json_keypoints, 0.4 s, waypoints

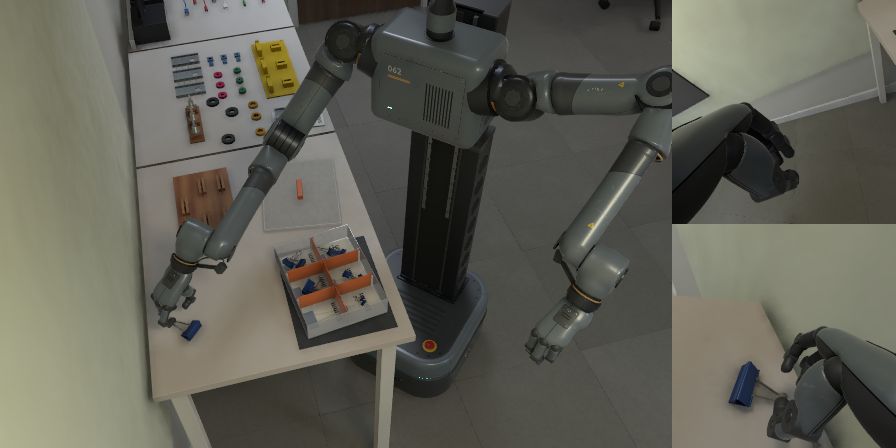R 725 -325 50, -1 -5 -100, 99 -15 0, 18, tips 17 23 107, 26 70 109, 6 44 75, -13 40 67. L 462 470 201, -1 -1 -100, -96 28 1, 15, tips 17 -31 123, 25 -63 125, 6 -63 125, -13 -41 67. Base. Camera 1275 521 1383, -56 -37 -74, -53 85 -3
{"right": {"points": [725.7, -318.9, 169.5, 706.4, -322.4, 49.6, 743.7, -328.2, 49.7], "thumb": [17.1, 22.8, 107.2], "index": [26.1, 70.2, 108.8], "middle": [5.6, 43.8, 74.6], "ring": [-13.1, 40.4, 66.8]}, "left": {"points": [463.4, 471.4, 320.9, 445.5, 475.0, 201.1, 479.3, 465.2, 200.9], "thumb": [17.0, -31.1, 123.3], "index": [24.9, -62.8, 124.9], "middle": [5.6, -62.7, 124.9], "ring": [-13.1, -40.6, 66.5]}, "base": [0.0, 0.0, 0.000]}

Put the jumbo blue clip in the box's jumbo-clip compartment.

{"right": {"points": [730.6, -300.1, 111.0, 711.7, -322.4, -6.9, 749.1, -328.0, -5.7], "thumb": [17.1, 22.5, 107.2], "index": [26.4, 70.2, 108.8], "middle": [5.6, 43.8, 74.3], "ring": [-13.3, 40.4, 66.6]}, "left": {"points": [463.6, 471.8, 320.6, 445.6, 475.4, 200.7, 479.5, 465.5, 200.5], "thumb": [17.2, -31.1, 123.3], "index": [25.3, -63.2, 124.7], "middle": [5.6, -62.6, 124.9], "ring": [-13.3, -40.6, 66.6]}}
